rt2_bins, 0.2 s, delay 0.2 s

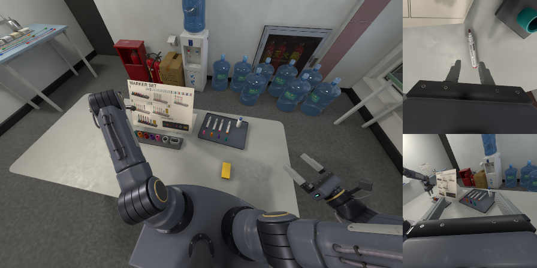R 312 -279 288, 73 68 -11, 64 -73 -24, 110. L 445 675 60, -16 30 -94, -88 -47 0, 39. Base. Head 14 56. Camera 41 18 760, 54 14 -83, 24 -97 0

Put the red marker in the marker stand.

0 128 128 128 128 128 128 0 126 128 115 128 128 128 164 128 128 128 128 128
